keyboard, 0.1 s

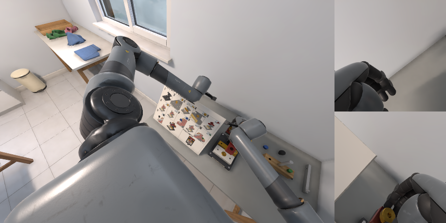R 388 605 298, -1 100 -1, 55 1 84, 19, tips 15 29 123, 25 66 124, 6 63 123, -13 40 61. L 199 558 511, -17 98 9, -50 0 -86, 35, tips 16 -21 124, 26 -72 125, 6 -73 125, -13 -40 67. Base. Head 50 55. Camera 1534, 0 82 57, 100 0 0

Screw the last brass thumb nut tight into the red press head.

R> i1 e2 x14 thumb -2 -8 2 index 0 4 0 middle 0 3 0 ring 0 0 1 L> x1
